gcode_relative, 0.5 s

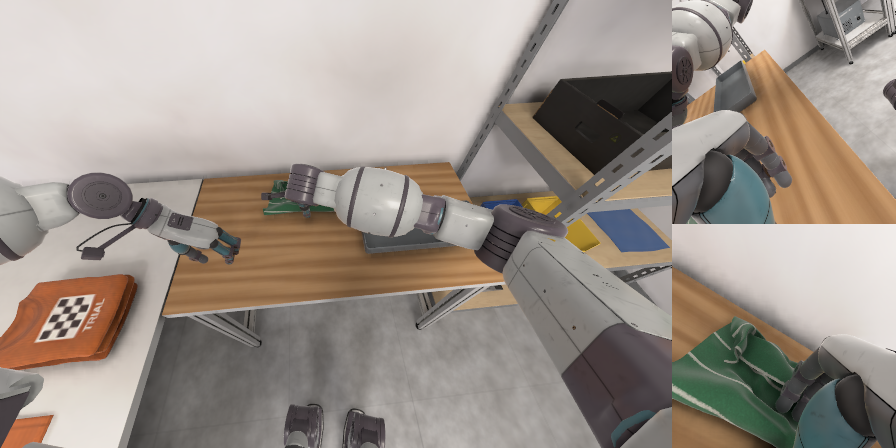R 672 167 821, 3 1 -100, 99 15 3, 44, tips 21 25 153, 30 89 155, 6 90 155. L 418 350 889, 1 0 -100, -20 98 0, 44, tips 21 -26 154, 30 -90 155, 6 -90 154. Camera 185 9 1433, 57 7 -82, 13 -99 0

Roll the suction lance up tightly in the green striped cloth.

T1 G91 G1 X-0.2 Y-0.1 Z0.8 A0.0 B0.0 C0.0 S26.4
T1 M100 (thumb) 0.2 4.2 -0.1
T1 M100 (index) -0.1 -8.4 0.1
T1 M100 (middle) 0.0 -7.2 0.0
T2 G91 G1 X0.0 Y0.0 Z0.0 A0.0 B0.0 C0.0 S43.7
